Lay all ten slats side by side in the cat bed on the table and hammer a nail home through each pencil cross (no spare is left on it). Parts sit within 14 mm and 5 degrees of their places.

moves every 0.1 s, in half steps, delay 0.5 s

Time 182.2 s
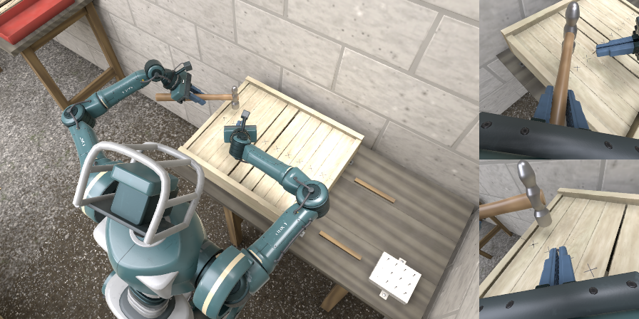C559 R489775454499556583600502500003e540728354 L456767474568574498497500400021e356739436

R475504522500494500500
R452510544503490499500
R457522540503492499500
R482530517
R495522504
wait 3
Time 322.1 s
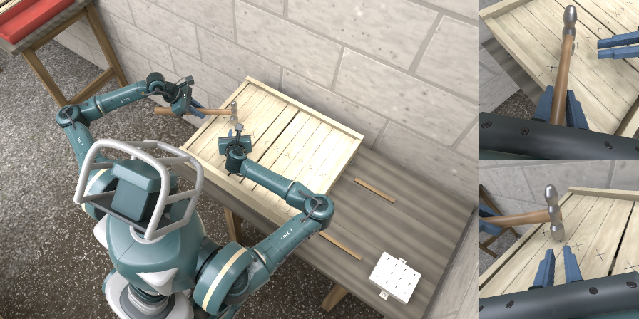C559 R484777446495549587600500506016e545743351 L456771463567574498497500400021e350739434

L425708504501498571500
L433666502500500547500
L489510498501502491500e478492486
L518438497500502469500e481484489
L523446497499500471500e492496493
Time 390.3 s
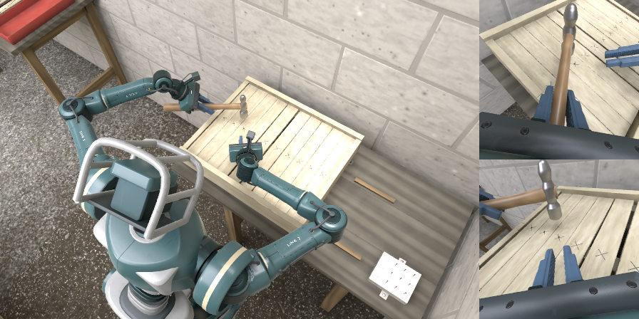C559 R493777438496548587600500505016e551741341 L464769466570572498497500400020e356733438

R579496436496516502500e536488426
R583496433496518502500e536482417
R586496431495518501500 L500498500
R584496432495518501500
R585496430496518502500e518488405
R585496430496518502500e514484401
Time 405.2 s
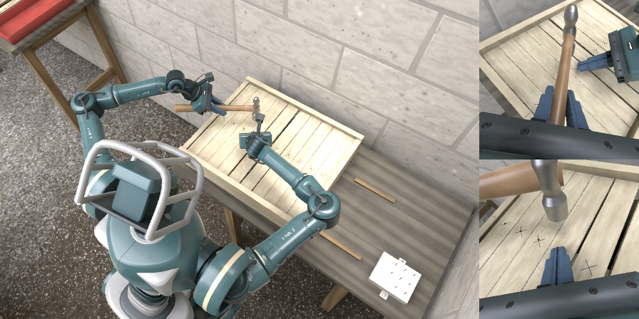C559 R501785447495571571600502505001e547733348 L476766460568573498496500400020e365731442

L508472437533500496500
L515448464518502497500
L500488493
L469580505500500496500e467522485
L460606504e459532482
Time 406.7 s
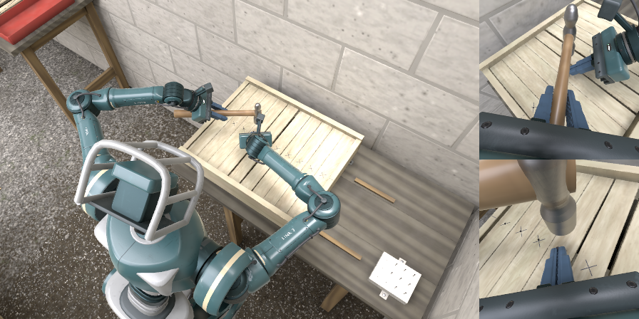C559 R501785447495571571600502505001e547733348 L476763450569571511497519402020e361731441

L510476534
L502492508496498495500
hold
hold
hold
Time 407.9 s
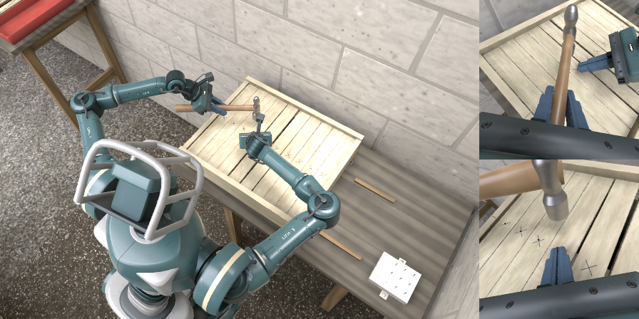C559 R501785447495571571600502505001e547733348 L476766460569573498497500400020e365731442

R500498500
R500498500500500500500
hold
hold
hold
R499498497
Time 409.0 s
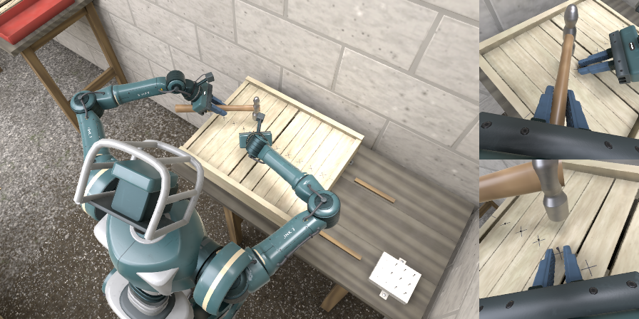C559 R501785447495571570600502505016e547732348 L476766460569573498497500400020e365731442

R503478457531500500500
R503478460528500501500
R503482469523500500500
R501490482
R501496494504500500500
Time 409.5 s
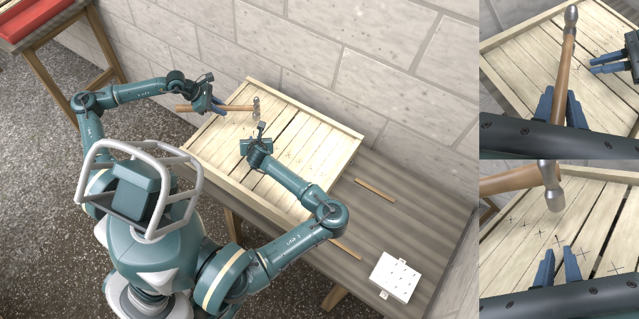C559 R502781438495562578600501505016e553735339 L476767460569573498497500400020e365731442

Re503490499
Le498500499
hold
L500494500500500496500
hold
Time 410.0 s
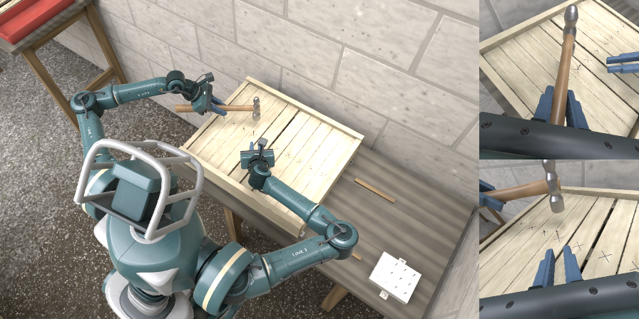C559 R502777431496548587600500505016e557742330 L476767460569573498497500400020e365731442

L499498490502500497500
L502494447521500496500
L506482405536500494500
L522432410528504482500
L526410453509508477500
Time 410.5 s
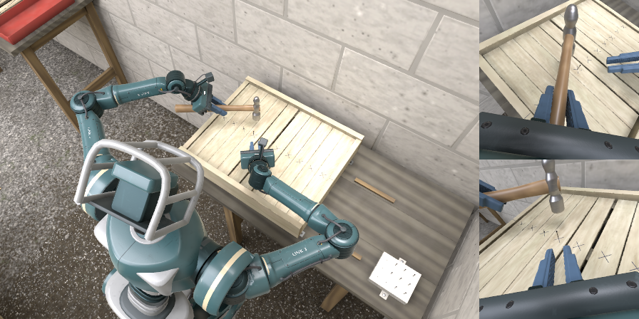C559 R503777432495548587600500505016e557740330 L476767460569572498497500400020e365731442

L488520504500500512500e509492501
L444646531500490547500
L452626525500492531500
L490520505499502490500
L509470494499504478500
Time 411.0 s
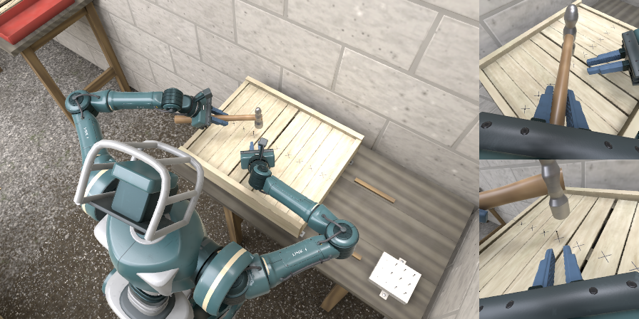C559 R503777431495548587600500505016e557740330 L479756444575565510496519402020e363727441

L517454492500504481500
L535406481500504477500
L545376476501504475500
L501496498501496510500e517486506
L447638529500490547500
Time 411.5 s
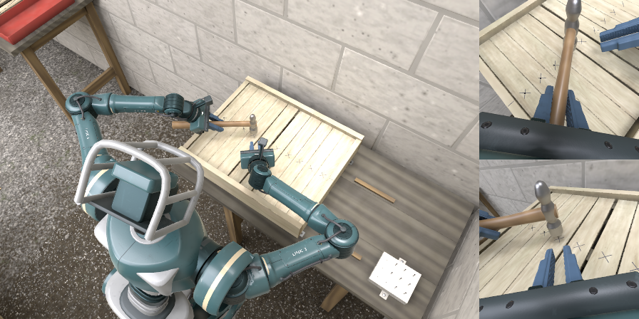C559 R502777431495548587600500505016e557740330 L473772448567573511497518402021e361730440

L451624526498494529500
L488520504500502488500
L508470491502504478500
L513468501496504484500
L515470544479502492500
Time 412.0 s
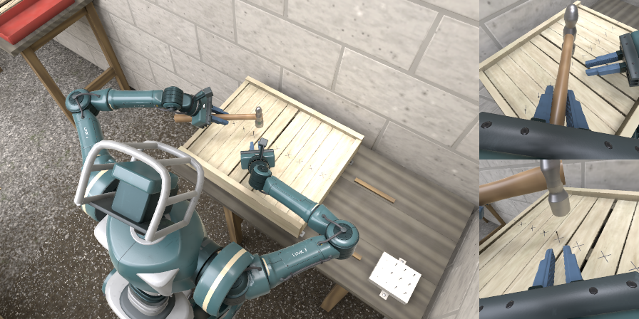C559 R503777431495548587600500505016e557740330 L474770447562577512497518402020e364728442

L516466585465500495500
L510474569472498497500
hold
L500494500
hold
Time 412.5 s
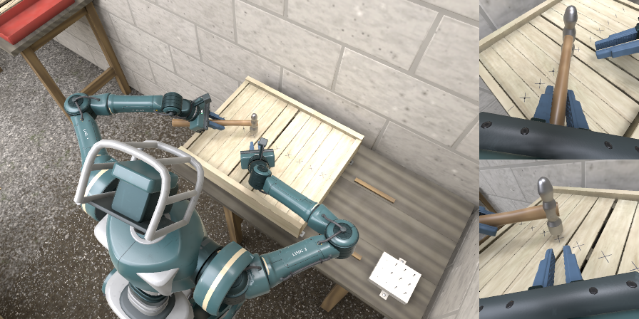C559 R503777431495548587600500505016e557740330 L474769451569572506496512401020e362731441

L500496493500500496500
L502494454
L507480420500500493500e488486493
L529414433499502478500e496472495
L538382472499502474500e509474501
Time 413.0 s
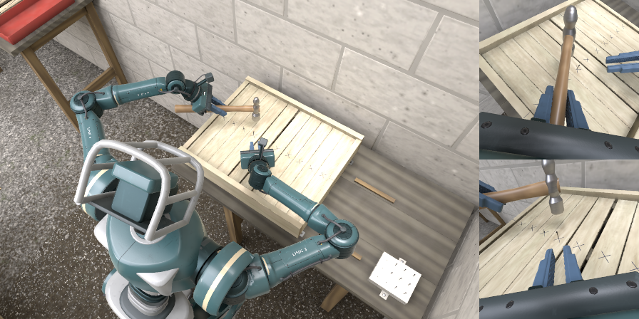C559 R503777432495548587600500505016e557740330 L476766460569573498497500400020e365731442

L487534499501500522500e517496506
L425706504501498571500e526520511
L440656503500500549500e513514506
L494496499499502497500e495500497
L518436497499502474500
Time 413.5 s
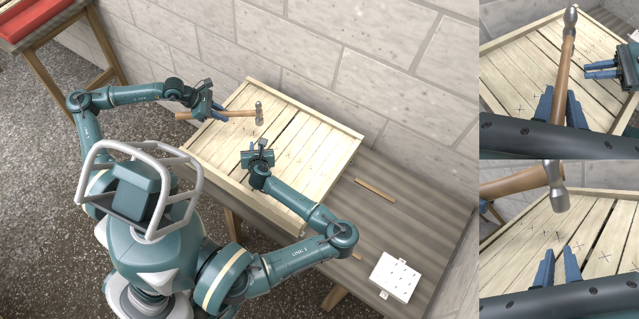C559 R503777431495548587600500505016e557740330 L481752448576565497496500400020e364726442

L516456500499500471500
L513468501498500476500
L519448500499500478500
L537396497501500472500
L543380498502500471500
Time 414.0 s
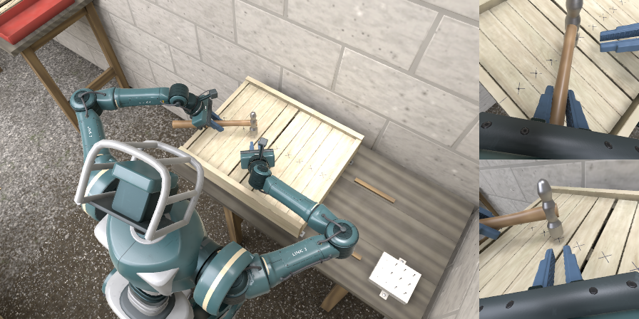C559 R503777431495548588600500505016e557740330 L474771448561579498497500400021e365728442

L488538500502500520500e516490505
L425710504501498571500
R499502502 L438658502499500551500
L494498499498500499500
L518436497499502474500
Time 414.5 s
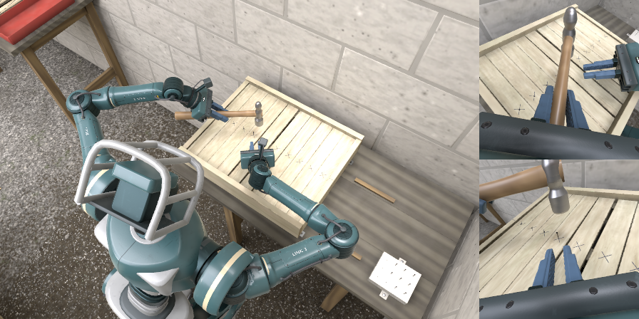C559 R503777432495548587600500505016e557740330 L481752448577564498496500400020e364727442

L517458499499500471500
L512468500498500476500
L517448499499500478500
L537394497502500471500
L543380498502500471500e517474503
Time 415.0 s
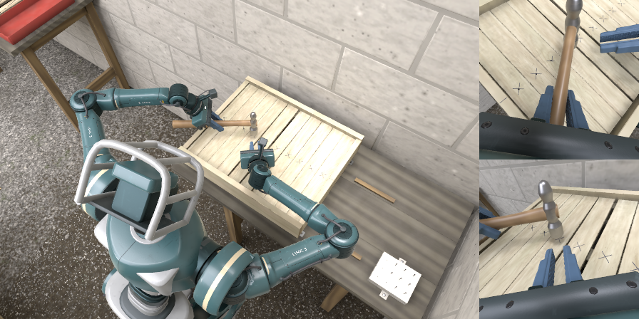C559 R502777431495548588600500505016e557740330 L474771448562579498497500400021e365729442

L488538500501500522500e517490506
L426708502500500573500e526512511
L438662502499500551500
L496496500499500497500
L517436499499500474500
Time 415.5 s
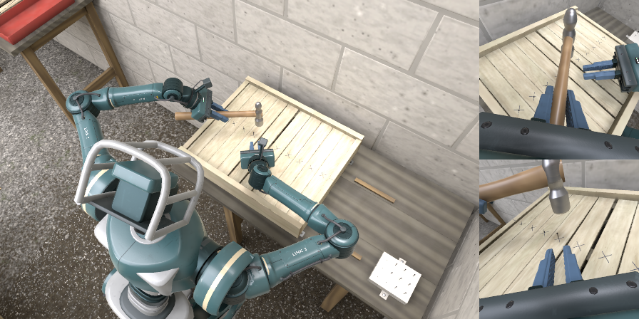C559 R502777432495548587600500505016e557740330 L481752448577563498497500400020e364727442

L515458498501500472500
L512468500500500477500
L517448499500500477500
L538394500500500469500
L543380498499500471500
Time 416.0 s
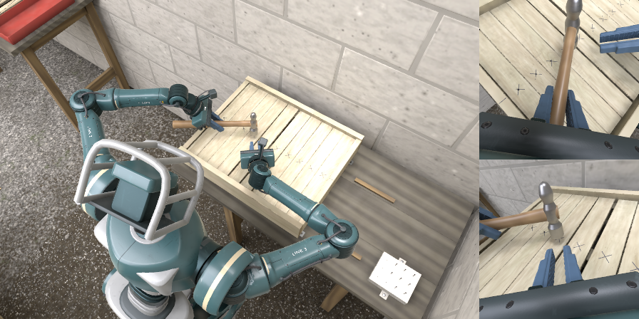C559 R502777431495548588600500505016e557740330 L474771448562578498497500400021e365728442

L488540500501500522500e517492506
L426710502501500571500e524514510
L435664503499500548500e505518503
L491504499499500490500
L521436496500502469500
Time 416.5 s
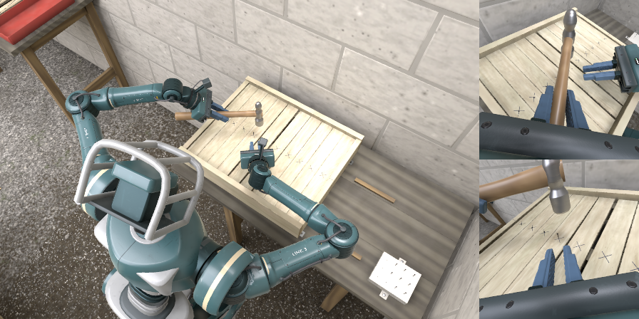C559 R502777432495548587600500505016e557740330 L481752448578563498497500400020e364727442

L523442497501502472500
L512458500500500481500
L500462500500500484500
L496476500
hold
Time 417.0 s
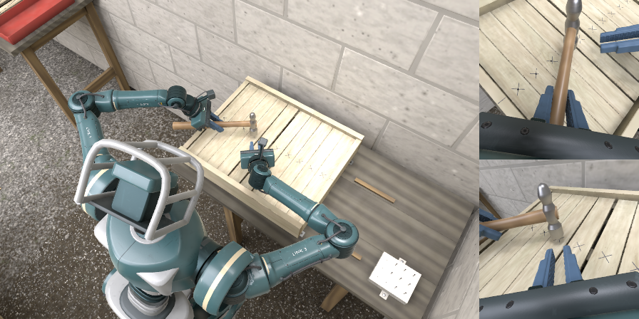C559 R502777431495548587600500505016e557740330 L474772448565576498497500400021e363730441

hold
L500496500
hold
hold
hold
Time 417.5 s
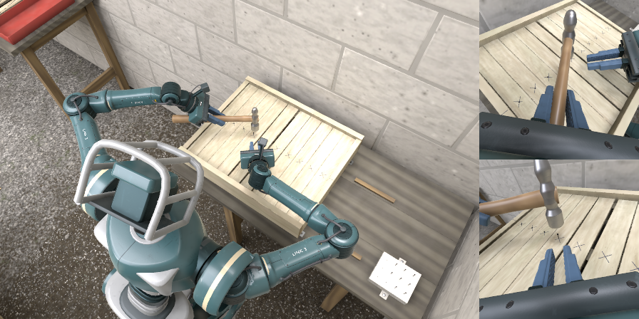C559 R502777432495548587600500505016e557740330 L475765448572569497496500400020e360730440

L500496500
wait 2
L533424499499500478500
L552388499499500474500
L499534502501500522500e529488510
L428712503500498573500e530508511
L438658502500498549500
L492498498500502496500
L516440496499502474500
L515458498499500471500
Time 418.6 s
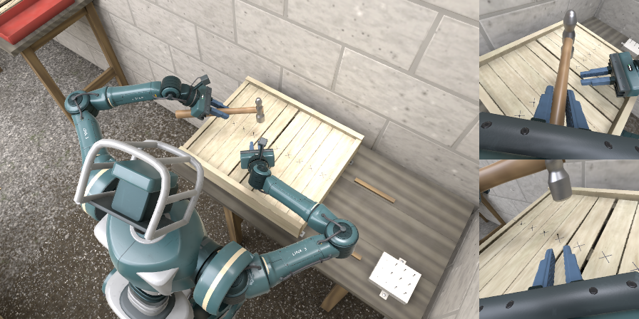C559 R502777431495548588600500505016e557740330 L481752448578563498496501400020e365727442

L513468498498500476500
L519446500500500477500
L538394500501500472500
L543378498501500472500
L488538500501500522500e517492506
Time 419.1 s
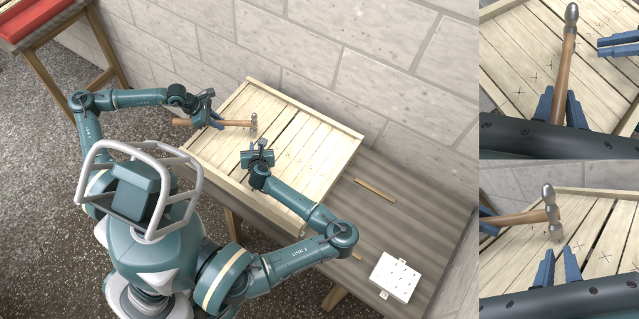C559 R502777431495548587600500505016e557740330 L474771448566576498497500400021e362730441

L425710504501500571500e527508509
L440658503499500551500e513510506
L494494499499500497500e495500497
L516436496501500472500e482502491
L514458499500500469500
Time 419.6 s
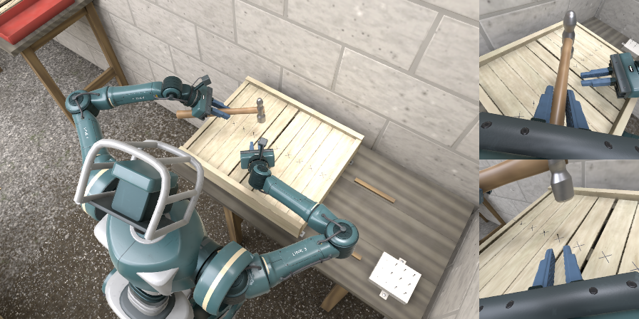C559 R503777431495548587600500505016e557740330 L481752448578562498497501400020e364727442

L512468500498502476500
L517446499499500478500
L539394498501500472500
L543380498501500472500
L490538501502500520500e517492506
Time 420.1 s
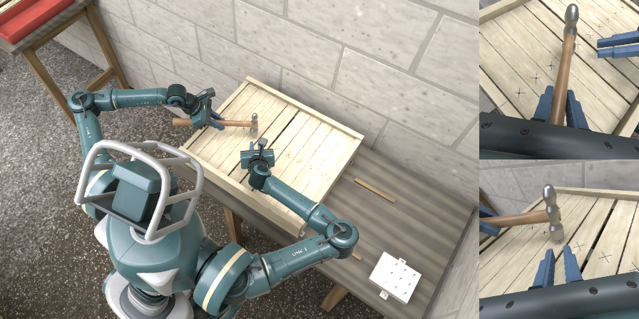C559 R502777431495548587600500505016e557740330 L474771448566575498497500400021e362730441

L426710502501498571500e523508509
L438660502499500551500e513516506
L493498500499500497500e495504497
L516438496499502474500
L515458498501502472500
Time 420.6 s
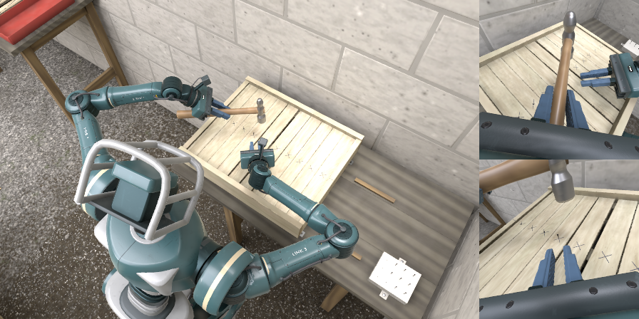C559 R503777431495548587600500505016e557740330 L481752448579561498497501400020e364727442

L512468500498500476500
L516446500500500477500
L536394498500500469500
L546378498499500471500
L491538499501500522500e519490507
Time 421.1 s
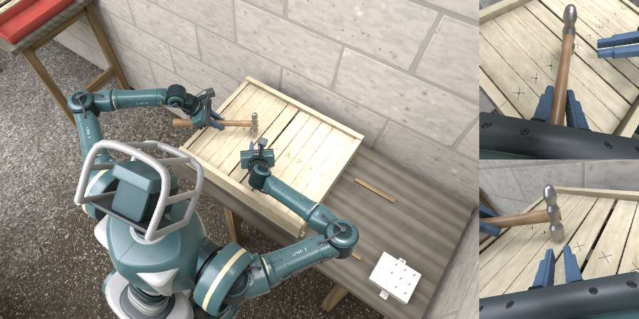C559 R502777431495548587600500505016e557740330 L474771448567575498497500400021e362730441

L426708502501500571500e524512510
L435664503500500547500
L490502501501500491500
L518434497502500471500
L523442497499500474500
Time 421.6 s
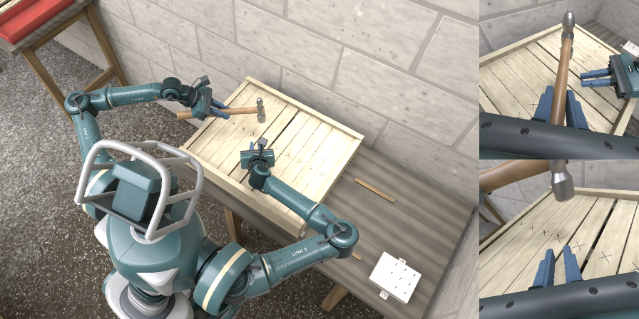C559 R503777431495548587600500505016e557740330 L482752448580560497497500400020e364727441

L510460499498502480500
L500464500499500486500
L496478500501500491500
hold
hold
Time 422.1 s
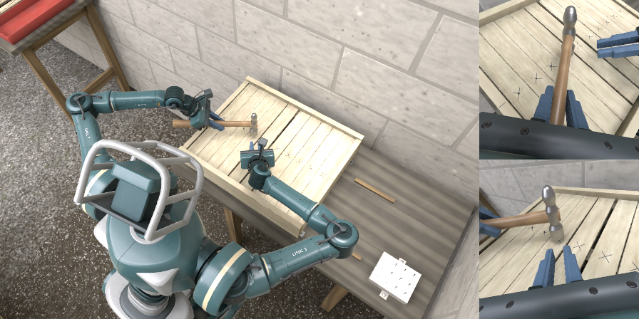C559 R502777431495548587600500505016e557740330 L474771448569572498497500400021e361730441

hold
L532422498500500481500
L551384496498500476500e527472509
L499530497501500522500e529484510
L429712501500498573500e532512513
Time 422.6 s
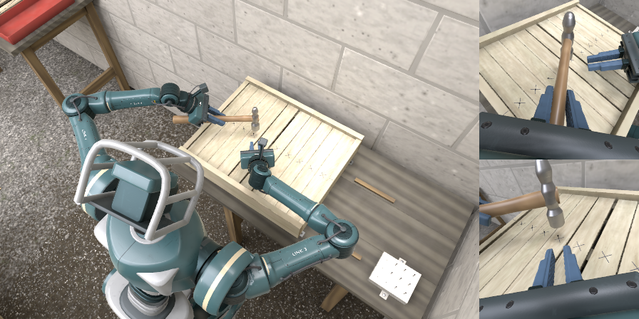C559 R502777432495548587600500505016e557740330 L475766449574567497496500400020e359730440

L437662504499498551500
L493496500499500497500
L518436497501502472500
L515458498501502472500
L510470499500500477500
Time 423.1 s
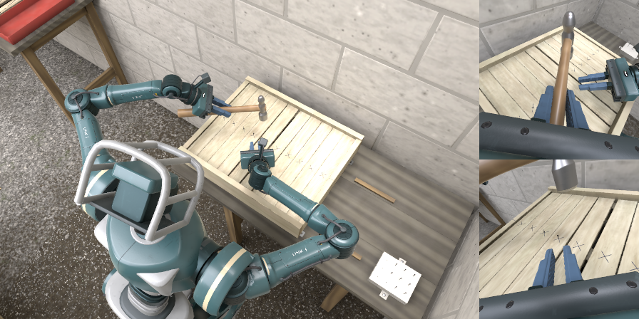C559 R503777431495548588600500505016e557740330 L477766448568573498496500400020e365728442

L516446500499500478500
L539390498500500469500
L548374499499500471500
L491536499501500522500e519488507
L425708504501498571500e523506509
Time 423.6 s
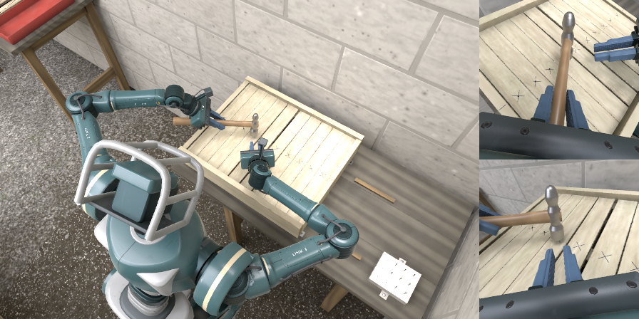C559 R502777432495548587600500505016e557740330 L474771448569572497496500400020e361730440

L437662504499500551500e513514506
L493500500499500497500
L516438496501500472500
L514458497500500469500
L510468499498502476500
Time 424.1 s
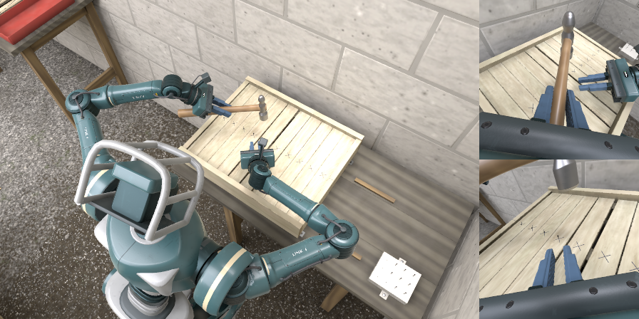C559 R503777431495548588600500505016e557740330 L477766448569572498497500400021e365728442

L516446500500500477500
L539392498501500472500
L548374499501500472500
L493534500501500522500e519486507
L426708502501500571500e523508509
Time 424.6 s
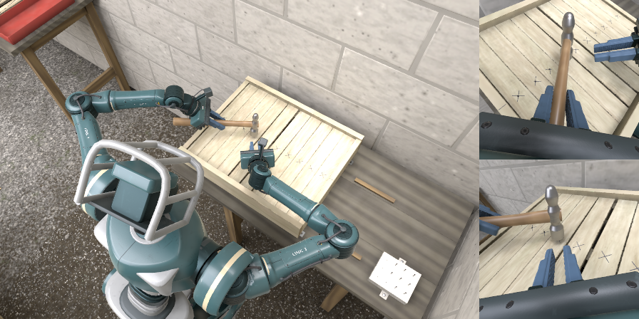C559 R502777432495548587600500505016e557740330 L474771448571571497497500400020e360730440

L436664501499500551500
L493498500500500496500
L515440498501500472500
L514460499501502472500
L512470500497502477500
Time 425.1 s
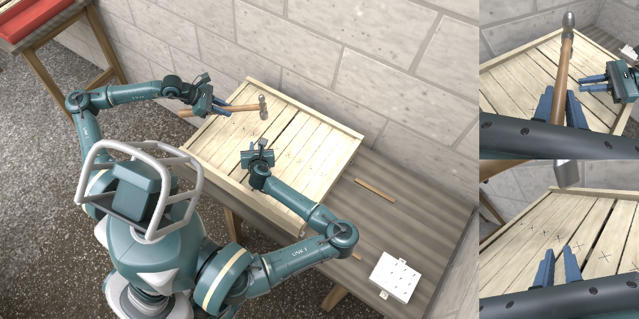C559 R503777431495548588600500505016e557740330 L477766448570572498497500400021e365728442

L517446499499500478500
L539390498499498471500
L548370499502500471500
L491532499501500522500e519488507
L426708502501500571500e518510509
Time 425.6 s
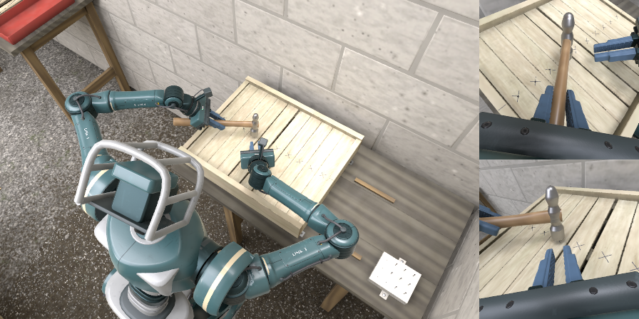C559 R502777432495548587600500505016e557740330 L475771448571570497496500400020e361730440

L435668503500500547500
L489508498500500488500
L516440496500500469500
L522446499499500474500
L512460500498500480500
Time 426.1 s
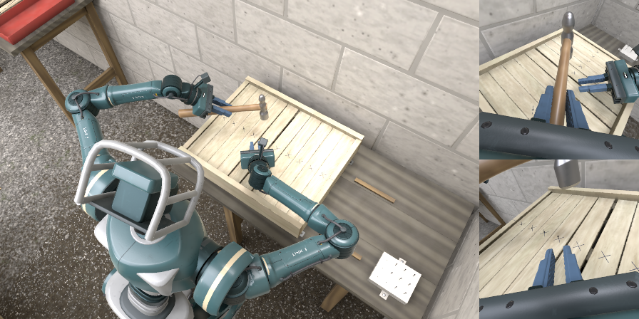C559 R503777431495548588600500505016e557740330 L477765448570571498497500400021e364728442

L500464500500500484500
L496478500
L498490499
L500496500499500497500
hold
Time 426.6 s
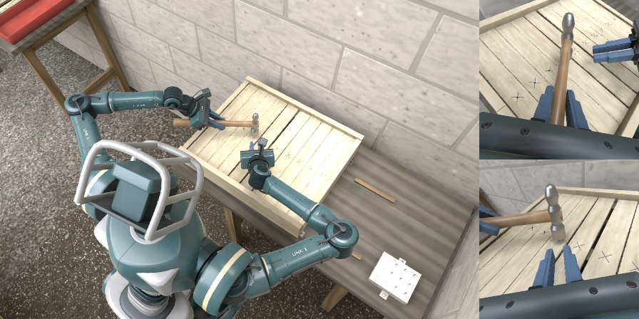C559 R503777432495548587600500505016e557740330 L475770448573568498497500400021e360731440

hold
L532420498499500483500
L550380498499500478500e535468512
L501524498502500524500e532482513
L429710501502500574500e528508512
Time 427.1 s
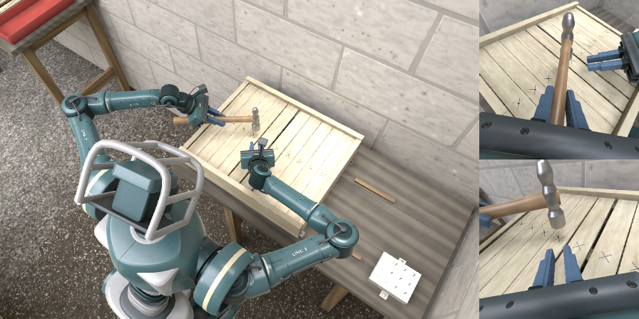C559 R502777432495548587600500505016e557740330 L475766448576565497497500400020e359731439

L437664504500500549500e513518506
L491504499500500496500
L516444496501500472500
L515460498499500471500
L512468500497500477500
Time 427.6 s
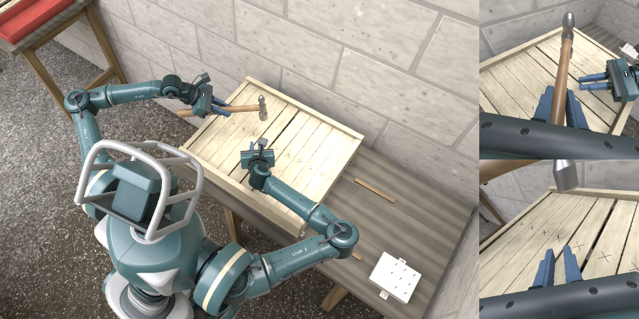C559 R503777431495548588600500505016e557740330 L477766448569572498497500400021e365728442

L517444499499500478500
L539388498502500471500
L548370499502500471500
L492530502501500522500e519486507
L425706504500500573500e524508510
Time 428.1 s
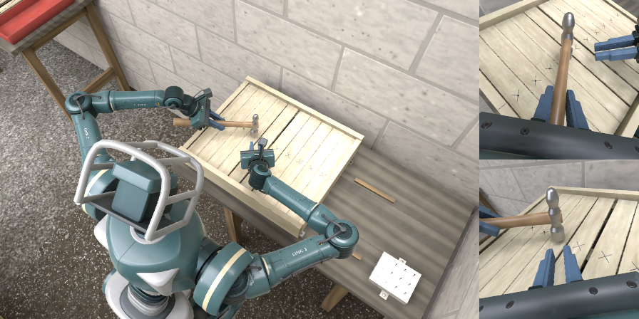C559 R502777432495548587600500505016e557740330 L474772448570571498497500400021e361730440

L433666502499500551500
L487506499500500496500
L511446497501500472500
L513462498499502471500
L510470499497502477500
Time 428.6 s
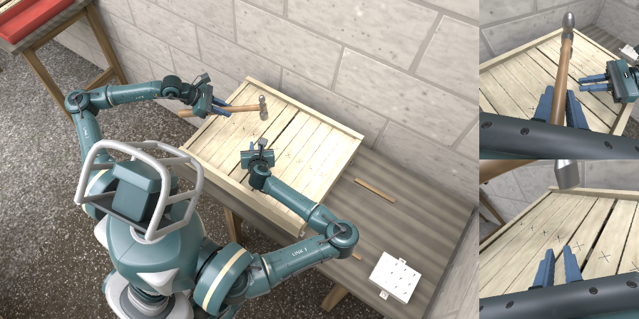C559 R503777431495548588600500505016e557740330 L477765448570572498497500400021e364728442

L517444499499500478500
L539388498502498471500
L549368500502500471500e517474506
L493528500501500522500e525484508
L428704503501500571500e526510511
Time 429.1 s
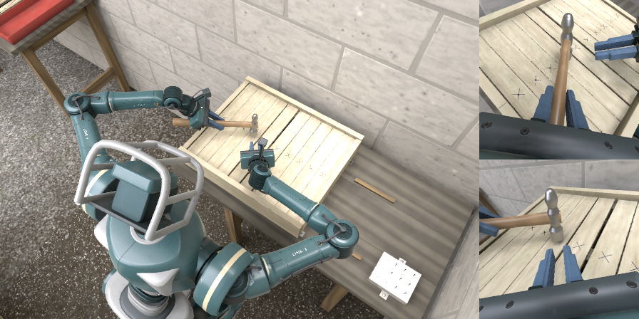C559 R502777432495548587600500505016e557740330 L474772448571570497496499400021e360731440

L435666503499498551500
L491506499499500497500
L514446497499500474500
L513462498499502471500
L510470499500502477500
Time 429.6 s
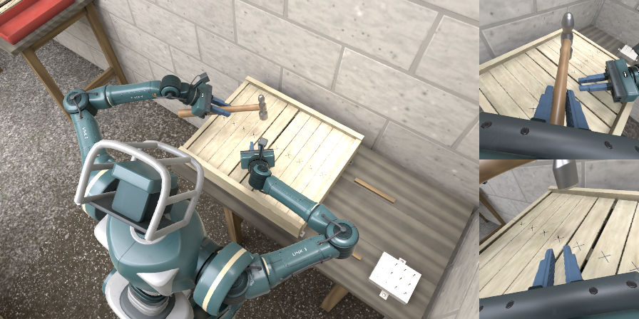C559 R503777431495548588600500505016e557740330 L476765448570571498497500400021e364728441

L519446500500500477500
L542388497500500469500
L549366500499500471500
L493524500501500522500e519484507
L426706502501498571500e523506509
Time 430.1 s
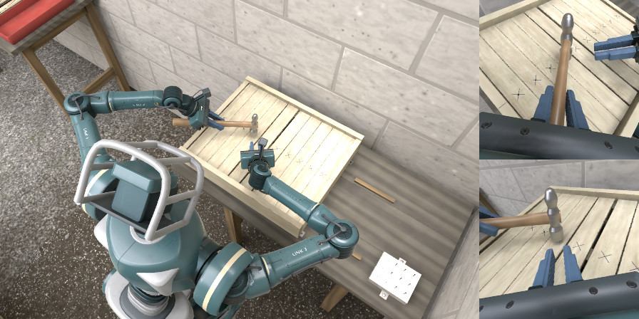C559 R502777432495548587600500505016e557740330 L474771448572570497496499400021e359730440

L433670502500498547500
L487514499501500491500
L514444497500502469500
L520446498501502472500
L512462500500500481500
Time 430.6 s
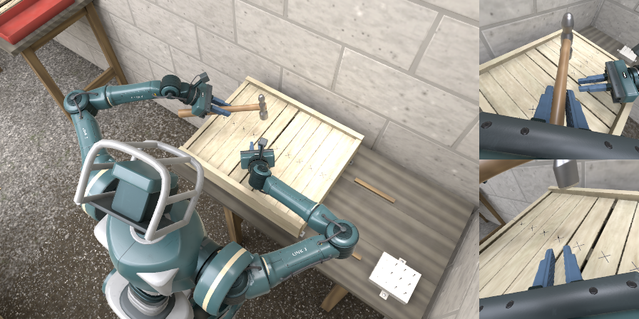C559 R503777431495548588600500505016e557740330 L477765448571570497496500400021e363728441

L500466500499500486500
L496478500499500490500
hold
hold
hold
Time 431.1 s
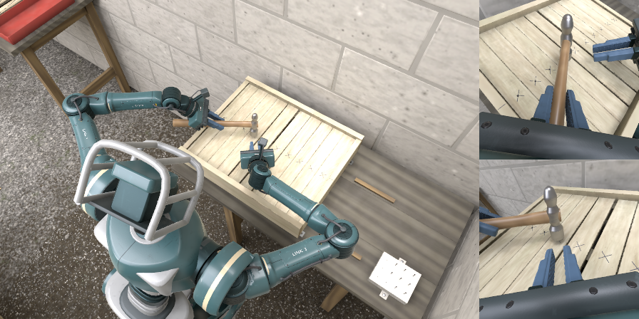C559 R502777432495548587600500505016e557740330 L474770448573568498496500400021e359730439

L534414497500500481500
L554372496500500477500
L502518497501500522500e530480511
L429708501500500573500e526504511
L437664504500500549500e511512505
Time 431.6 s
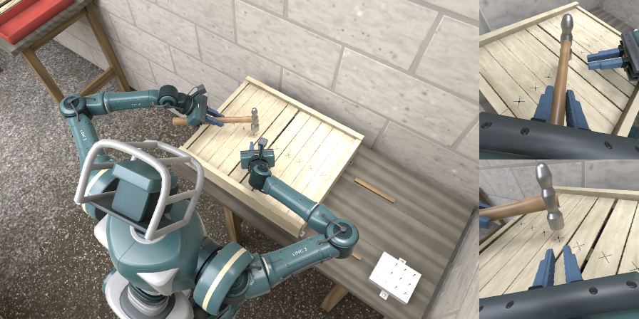C559 R502777432495548587600500505016e557740330 L474767448576565497497500400020e357730439

L489510498500500496500e491506495
L514448497501500472500e478506489
L513462498499500471500e478510489
L510470499499502478500e484510492
L517446499501500479500
